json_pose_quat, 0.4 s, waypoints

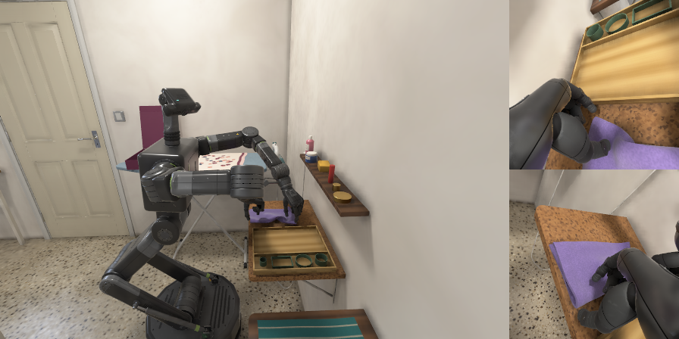R 352 -2 44, 1 0 -100, 74 67 1, 29, tips 15 16 124, 15 78 126, 6 44 74, -10 40 66, -22 39 59. L 530 -27 41, 0 -1 -100, -53 85 -1, 29, tips 15 -16 125, 15 -77 126, 7 -44 75, -10 -40 66, -21 -39 59. Base. Camera 343 -934 643, 2 93 -36, 100 -3 -2
{"right": {"position": [0.352, -0.002, 0.044], "rotation": [0.003, 0.406, 0.914, 0.004], "gripper": 0.029, "thumb": [0.015, 0.016, 0.124], "index": [0.015, 0.078, 0.126], "middle": [0.006, 0.044, 0.074], "ring": [-0.010, 0.040, 0.066], "little": [-0.022, 0.039, 0.059]}, "left": {"position": [0.530, -0.027, 0.041], "rotation": [0.001, -0.274, 0.962, -0.004], "gripper": 0.029, "thumb": [0.015, -0.016, 0.125], "index": [0.015, -0.077, 0.126], "middle": [0.007, -0.044, 0.075], "ring": [-0.010, -0.040, 0.066], "little": [-0.021, -0.039, 0.059]}, "base": [0.000, 0.000, 0.000]}

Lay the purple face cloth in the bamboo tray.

{"right": {"position": [0.363, -0.001, 0.017], "rotation": [0.003, 0.402, 0.916, 0.004], "index": [0.015, 0.078, 0.125], "little": [-0.021, 0.039, 0.059]}, "left": {"position": [0.529, -0.024, 0.015], "rotation": [0.000, -0.278, 0.961, -0.005], "index": [0.015, -0.078, 0.126], "little": [-0.021, -0.039, 0.060]}}
